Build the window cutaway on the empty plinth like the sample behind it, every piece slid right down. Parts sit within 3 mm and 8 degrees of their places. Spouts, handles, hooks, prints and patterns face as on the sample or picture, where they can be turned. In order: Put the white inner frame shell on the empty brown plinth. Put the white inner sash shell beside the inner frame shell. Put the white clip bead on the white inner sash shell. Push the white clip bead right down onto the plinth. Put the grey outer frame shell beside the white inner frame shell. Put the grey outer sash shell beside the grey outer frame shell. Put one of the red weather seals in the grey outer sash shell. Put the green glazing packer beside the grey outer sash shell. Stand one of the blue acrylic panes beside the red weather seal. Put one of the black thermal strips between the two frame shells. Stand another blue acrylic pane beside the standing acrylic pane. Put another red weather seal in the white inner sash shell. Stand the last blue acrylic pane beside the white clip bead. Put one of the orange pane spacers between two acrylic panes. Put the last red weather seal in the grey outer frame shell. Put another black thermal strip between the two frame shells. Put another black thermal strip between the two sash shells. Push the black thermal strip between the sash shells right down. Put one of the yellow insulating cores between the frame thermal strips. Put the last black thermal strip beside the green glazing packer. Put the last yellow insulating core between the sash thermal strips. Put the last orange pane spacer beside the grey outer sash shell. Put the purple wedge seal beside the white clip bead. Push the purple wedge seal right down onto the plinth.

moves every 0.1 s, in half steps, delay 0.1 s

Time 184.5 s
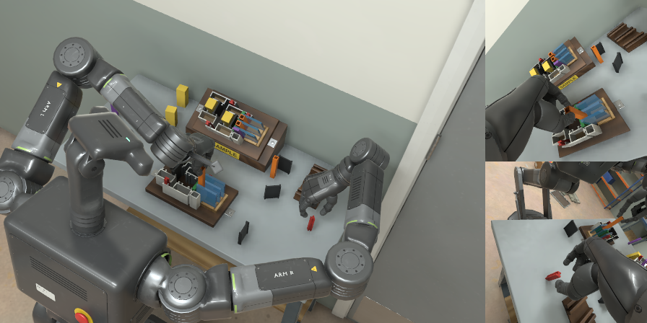C551 R568799450500600500401500483019t515523624i515570625m506544575r490540566l479539560e572754385 L495784468500600504454504411002t516465624i517442625m506454562r490458556l478458551e423724495

L496530500
L497530499
L497526499
L497520499
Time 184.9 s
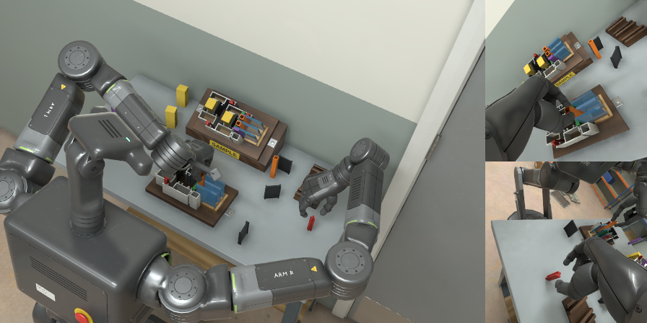C551 R568799450500600500401500483019t515523624i515570625m506544575r490540566l479539560e572754385 L495790468500600504454504411002t516465624i517442625m506454562r490458556l478458551e425727496

L497516499
L497520499e508506499
L497518499
hold
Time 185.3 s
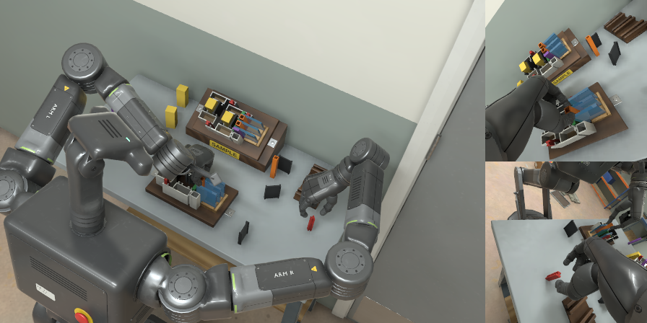C551 R568799450500600500401500483019t515523624i515570625m506544575r490540566l479539560e572754385 L495794468500600504454504411002t516465624i517442625m506454562r490458556l478458551e426728496

hold
hold
R497508499t500502500i499499500 Lt502493498i501507497r500499500
R497520499t500504500i499497500 Lt500498499i500503499
R497530499i500496500 Lt500501500i500499500r500501500
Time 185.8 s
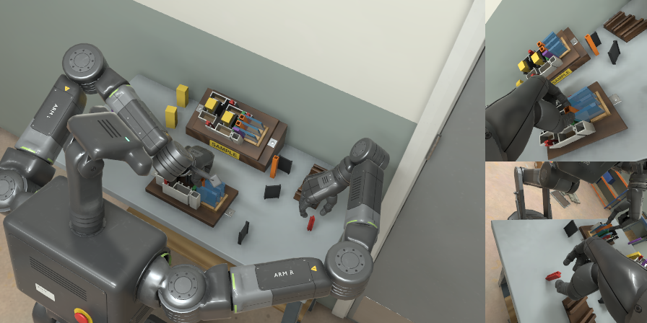C551 R568800449500600499401500483018t515524624i515569625m506544575r490540566l479539560e572755385 L495794468500600504454504411002t516465624i517442625m506454562r490458556l478458551e426729496

R497526499502502499500t500504500i500496500 L497498499t500501500i500499500r500501500
R497516499t500503500i500496500 L497492499t500502500i500498500
Rt500503500i500496500 L497482497t500502500i500498500
Rt500503500i500496500 L496470500t500502500i500498500
